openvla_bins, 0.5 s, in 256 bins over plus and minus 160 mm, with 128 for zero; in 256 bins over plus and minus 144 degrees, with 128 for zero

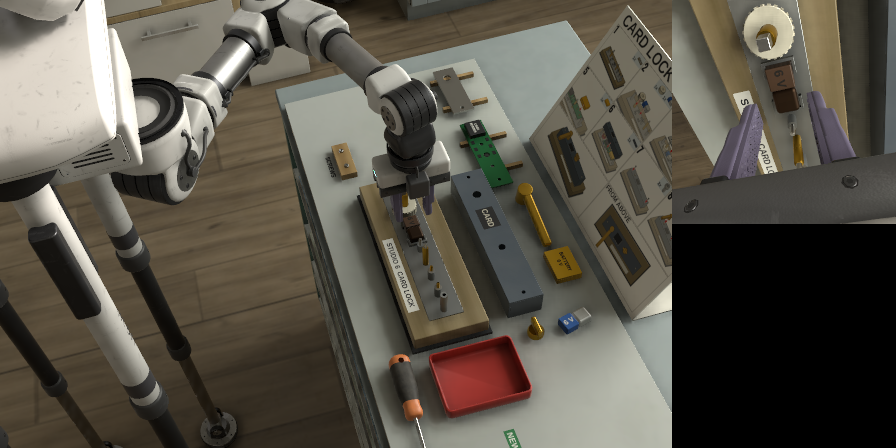R 124 -23 1374, 10 63 77, 97 -24 8, 37. Base. Camera 2013, -10 -63 -77

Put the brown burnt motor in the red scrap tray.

130 141 143 128 128 128 87 128 128 128
